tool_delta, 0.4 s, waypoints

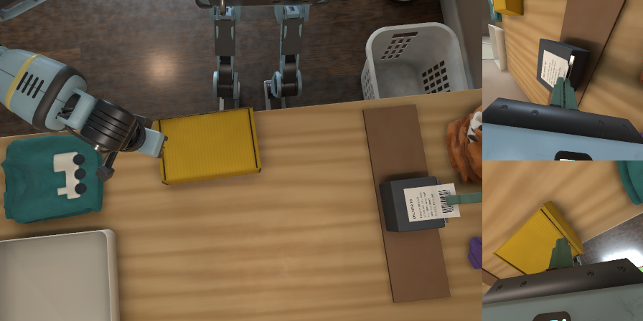R -194 813 154, 13 99 1, -95 12 30, 0. L 483 837 36, -70 71 -8, 70 71 7, 1. Base. Camera 942, 0 99 15, 100 0 0

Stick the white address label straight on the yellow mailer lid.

R500499500 L500478476500501501504 B500500500
